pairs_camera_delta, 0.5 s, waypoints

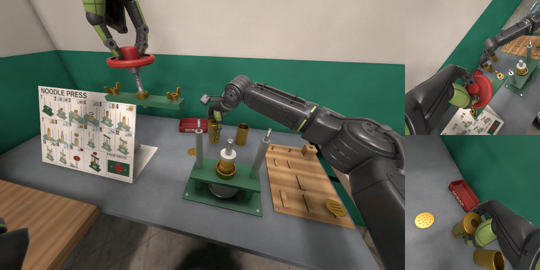R 54 -39 611, -1 79 61, -38 -57 73, 42, tips 16 13 125, 24 71 126, 7 68 126, -10 43 56, -22 42 51. L -145 -163 271, 3 78 62, -62 50 -61, 22, tips 15 -30 124, 23 -69 124, 7 -65 125, -10 -43 56, -22 -42 51. Base. Head 10 38. Camera 1207, 0 -79 -62

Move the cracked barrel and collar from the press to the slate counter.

R: position x=+0 y=+19 z=+14 rotation rx=+0.1 ry=+0.0 rz=+0.1 grip=-15 thumb thumb_x=+1 thumb_y=+25 thumb_z=-5 index index_x=-2 index_y=-13 index_z=-4 middle middle_x=-1 middle_y=-11 middle_z=-4 ring ring_x=+0 ring_y=+0 ring_z=+0 little little_x=+1 little_y=-1 little_z=+1 | L: position x=+0 y=-1 z=-1 grip=-14 thumb thumb_x=+2 thumb_y=-21 thumb_z=-7 index index_x=-2 index_y=+9 index_z=-3 middle middle_x=-1 middle_y=+13 middle_z=-6 ring ring_x=+0 ring_y=+0 ring_z=+0 little little_x=+0 little_y=+0 little_z=+0 | base forward=+0 left=+0 turn_left=+0.0 | head pan=-0.1 tilt=+0.0
